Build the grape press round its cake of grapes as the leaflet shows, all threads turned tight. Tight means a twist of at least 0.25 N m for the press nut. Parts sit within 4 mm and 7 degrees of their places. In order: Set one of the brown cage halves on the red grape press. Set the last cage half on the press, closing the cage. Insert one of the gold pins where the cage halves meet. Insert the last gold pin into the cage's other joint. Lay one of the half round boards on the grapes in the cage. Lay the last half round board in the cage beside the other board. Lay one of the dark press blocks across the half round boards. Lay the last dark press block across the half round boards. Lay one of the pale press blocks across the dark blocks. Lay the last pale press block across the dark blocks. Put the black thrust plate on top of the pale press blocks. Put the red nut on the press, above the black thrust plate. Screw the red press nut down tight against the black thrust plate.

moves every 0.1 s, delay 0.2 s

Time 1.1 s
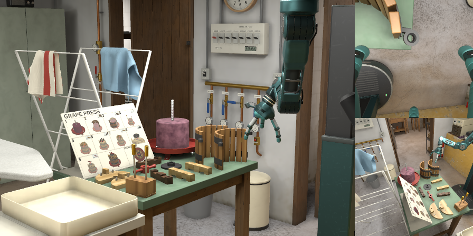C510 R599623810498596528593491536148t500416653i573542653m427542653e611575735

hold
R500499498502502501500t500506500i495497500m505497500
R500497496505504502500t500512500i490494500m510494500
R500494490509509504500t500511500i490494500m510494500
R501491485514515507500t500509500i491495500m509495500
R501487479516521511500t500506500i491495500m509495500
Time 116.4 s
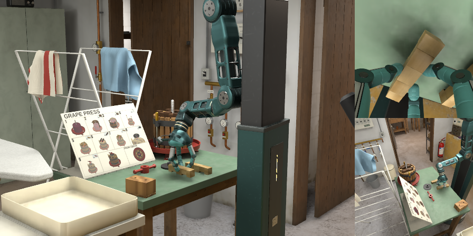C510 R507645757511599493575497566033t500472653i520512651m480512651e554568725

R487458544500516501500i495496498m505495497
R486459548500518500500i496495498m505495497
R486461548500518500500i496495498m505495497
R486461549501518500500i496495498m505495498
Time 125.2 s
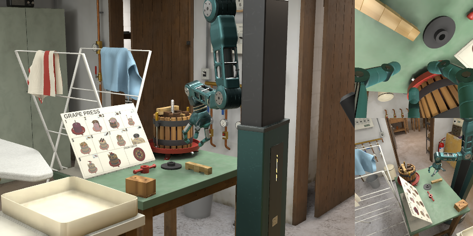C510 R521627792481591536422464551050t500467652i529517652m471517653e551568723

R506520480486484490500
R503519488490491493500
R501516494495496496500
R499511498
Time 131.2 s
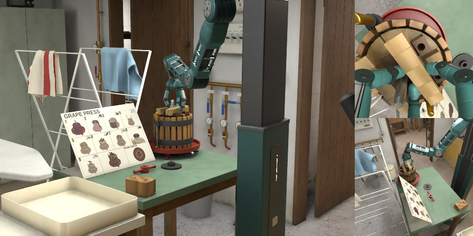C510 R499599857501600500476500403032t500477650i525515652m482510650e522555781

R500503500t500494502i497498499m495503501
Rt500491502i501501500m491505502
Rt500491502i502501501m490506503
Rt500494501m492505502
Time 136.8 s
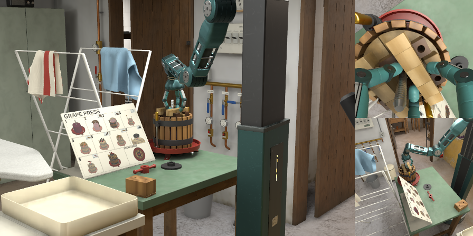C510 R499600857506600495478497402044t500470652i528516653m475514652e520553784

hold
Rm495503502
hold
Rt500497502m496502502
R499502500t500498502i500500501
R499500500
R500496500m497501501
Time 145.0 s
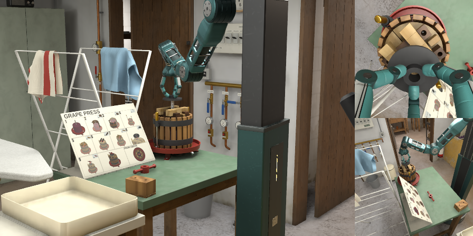C510 R495584860500600500462500408029t500478652i521512652m480511652e517548789

R500518499i480487489m519485489
R500516499i481487489m519485489
R500510499i481487489m519485489
R501505500i481487489m519485488
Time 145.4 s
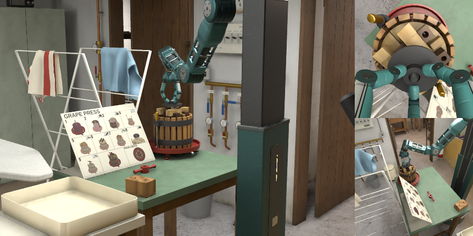C510 R495591860500600500462500408029t500478652i521512652m480511652e517550787

Ri481487489m519485488
Ri481487489m519485488
R500499499i481487489m519485488
Ri481487489m519485488
R500500499t500513494i485490492m514488492
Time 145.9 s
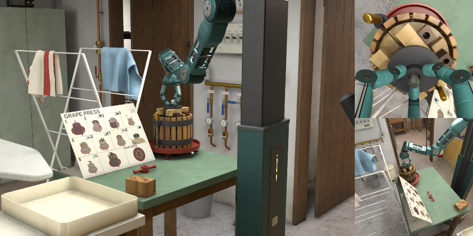C510 R495593860499600500462500408029t500478652i521512652m480511652e518550787

Rt500505498i495497498m505496498
Rt500499500i501500500m499500500
Rt500499500
Rt500498500i501501500m499501500
Rt500498500i502501500m498501500
Rt500494500i505503500m495503500
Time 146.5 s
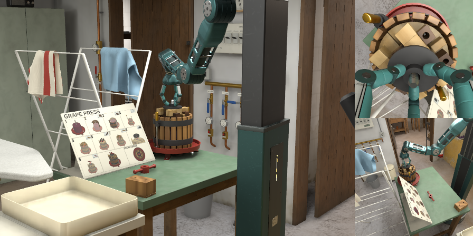C510 R495593860499600500462500408034t500475652i523513652m478513652e518551786

hold
R500500500i503502500
hold
Rt500499500
hold
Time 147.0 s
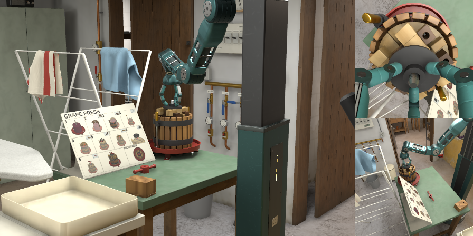C510 R495593860499600500462500408045t500469652i527516652m473515652e518551786

hold
R500496500
R500490499501500500500t500498500i502501500m498501500
R500480497505500502500
R499474491511499504500
R496476480519498509500
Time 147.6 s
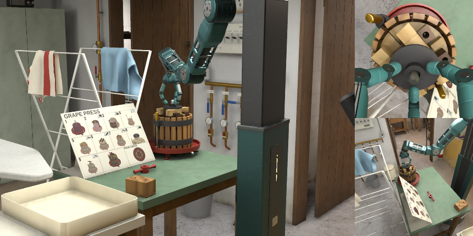C510 R495591860499600501462501408048t500468652i528516652m473516652e518550787

R493484467525498512500
R490499455526498514500
R488512449524497514500
R486524447519496513500
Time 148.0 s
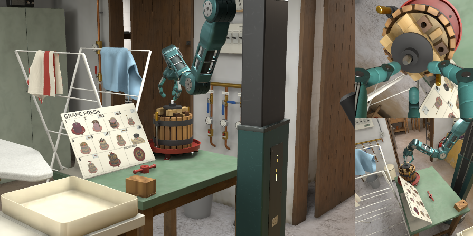C510 R493582852486595529462522410050t500467652i529517652m472516652e523560773

R485530448513495511500
R484535450507495508500
R484536451502495506500
R484537451499495505500
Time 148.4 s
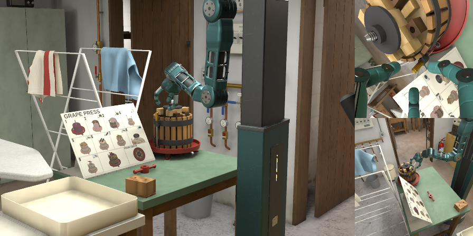C510 R486591831469581549462537415050t500467652i529517652m471516652e538569743

R484538451497495504500
R484538451495494502500
R483538451492494500500
R483538452490495497500
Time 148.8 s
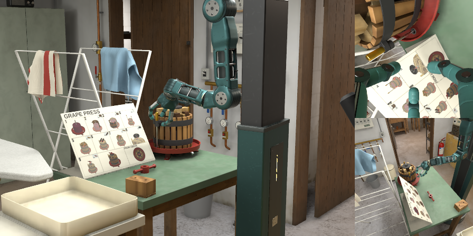C510 R480606811461580546466534412050t500467652i529517652m471516652e550569733

R482537454488495493500
R481536456484495488500
R480534460481496483500
R481532465480497477500
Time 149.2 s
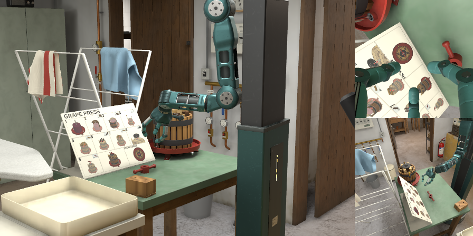C510 R473622791463588532474523406050t500467652i529517652m471516652e552569735

R483529472481497475500
R488526482485498480500
R493524491490499487500
R498518496
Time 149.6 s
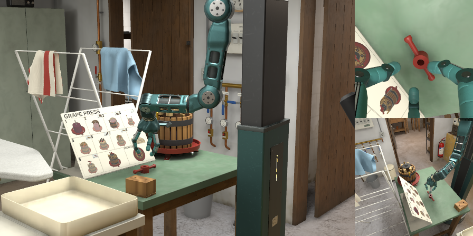C510 R466635777492599506482505402050t500467652i529517652m471516652e534569740

R500510499
R501504500
hold
hold
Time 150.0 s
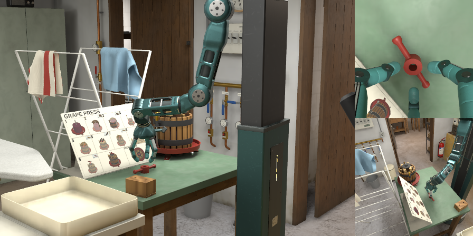C510 R466642775500600500483500402050t500467652i529517652m471516652e525568743

R499505501
R499510501t500502500i498499500m502499500
R500517500t500508500i493496500m507496500
R500520500t500501500i498499500m502499500
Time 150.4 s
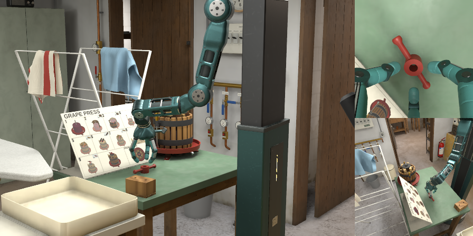C510 R465643775500600500483500402050t500467652i529517652m471516652e525568743

R500518500500500499500t500507498i491495497m509495497
R499511500t500504500i497498500m503498500
R499505500i497498501m503498501
Rt500499500i498499500m501499500
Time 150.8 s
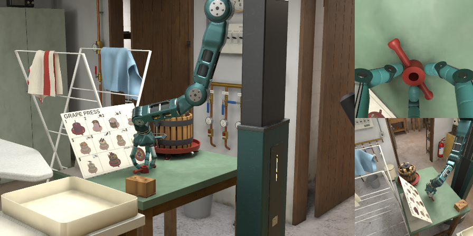C510 R465650776500600500483500402036t500473651i523513651m477513651e522567744

Rt500507497i489494495m510494495
Rt500513494i481489490m518490490
Rt500516493i480488489m520489489
hold
Rt500514494
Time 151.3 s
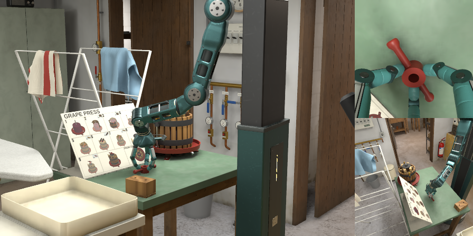C510 R465651775500600500483500402033t500475651i521512652m479512651e521567744

R500496500
R500490501
R501480503
R503470506500502500500
R508461516500504500500
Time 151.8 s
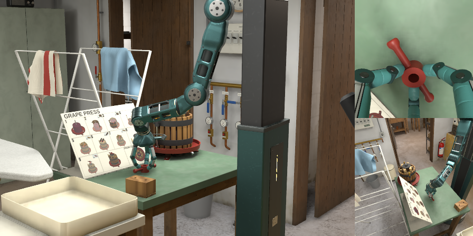C510 R465650776500600500483500402032t500475651i521512651m480512651e521567744

R514458528500507500500
R518457537500508500500
R519458540500509500500
R520458541500509500500
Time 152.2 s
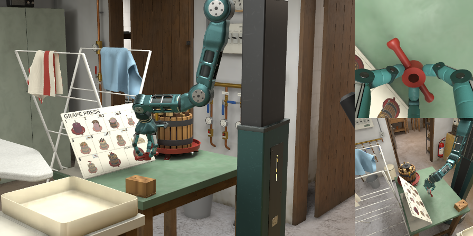C510 R468636782500600500477500403032t500475651i521512651m480512651e526568744

R519458541500510500500
R518458542500510500500
R518458543501509499500
R518459543501509499500
